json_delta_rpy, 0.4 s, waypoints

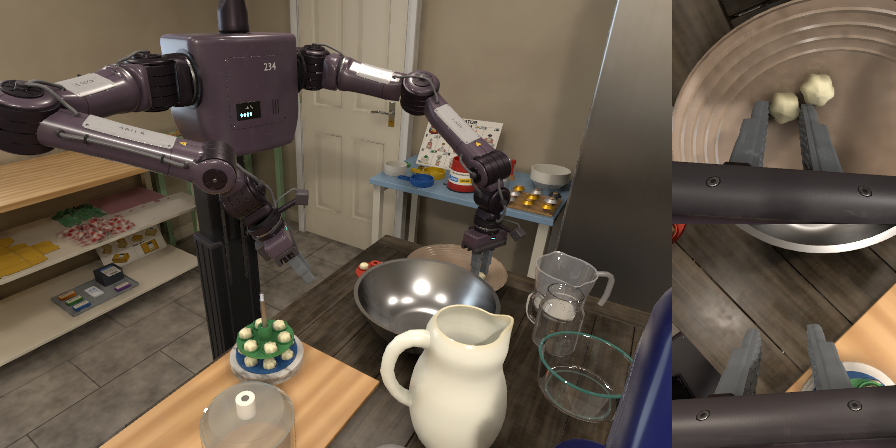R 438 -121 154, 26 46 -85, 87 -50 0, 35. L 588 342 24, 0 0 -100, -26 -97 0, 23. Base. Camera 1023 -602 618, -65 63 -43, 70 72 0

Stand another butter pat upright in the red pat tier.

{"right": {"position": {"x": -0.1, "y": 0.0, "z": 0.0}}, "left": {"position": {"x": -0.1, "y": 0.3, "z": 0.1}, "grip": 0.19}, "base": {"forward": 0.1, "left": 0.0, "turn_left": 0.0}}
